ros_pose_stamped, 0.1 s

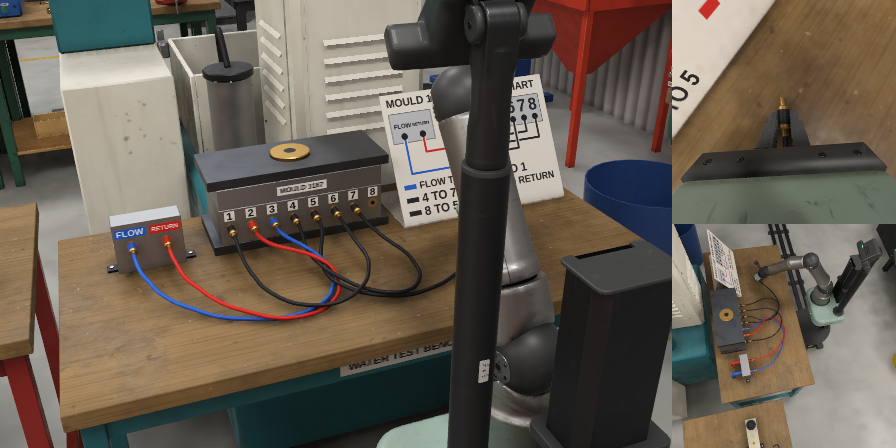R 527 -234 16, 34 -46 -82, -80 -60 0, 17. Camera -699 524 774, 85 -28 -46, -32 -95 -3
pose: {position: {x: 0.5269, y: -0.2336, z: 0.0156}, orientation: {x: 0.853, y: -0.427, z: 0.268, w: 0.136}}
gripper: {position: 0.0167}

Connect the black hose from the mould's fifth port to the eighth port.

pose: {position: {x: 0.5286, y: -0.2300, z: 0.0296}, orientation: {x: 0.859, y: -0.416, z: 0.270, w: 0.132}}
gripper: {position: 0.0000}
